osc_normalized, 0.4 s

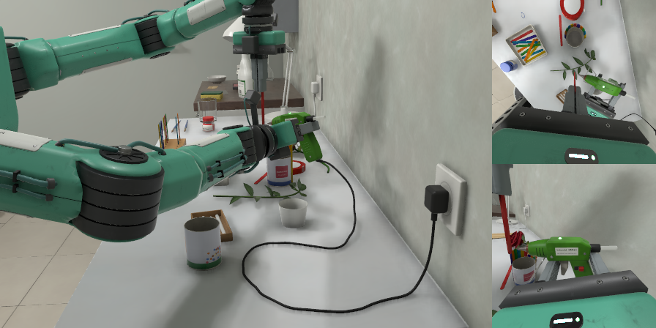R 735 241 181, 68 73 -3, 69 -62 37, 55. L 644 299 272, 0 0 -100, 84 -54 0, 1. Base. Camera 636 -802 438, -3 95 -30, 100 2 -4

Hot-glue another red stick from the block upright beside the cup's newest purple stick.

[0.000, 0.000, 0.000, 0.000, 0.000, 0.000, 0.00, 0.028, -0.020, -0.030, 0.002, -0.009, 0.000, 1.00, 0.000, 0.000, 0.000]
